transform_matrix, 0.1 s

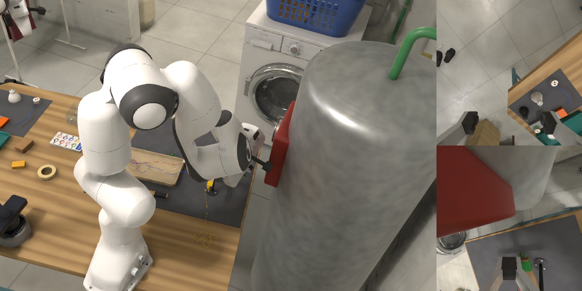R 409 -649 169, 28 -34 -90, -90 24 -37, 0. L 722 419 227, 6 -2 -100, -62 -79 -2, 80. Camera -525 -775 1218, 68 17 -72, 32 -95 7
right matrix: -0.338 -0.897 0.284 0.409 -0.910 0.235 -0.340 -0.649 0.239 -0.373 -0.897 0.169; gripper: 0.000
left matrix: 0.785 -0.616 0.058 0.722 -0.616 -0.787 -0.022 0.419 0.059 -0.018 -0.998 0.227; gripper: 0.080

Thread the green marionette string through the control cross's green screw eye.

left matrix: 0.785 -0.617 0.058 0.722 -0.616 -0.787 -0.022 0.419 0.059 -0.018 -0.998 0.227
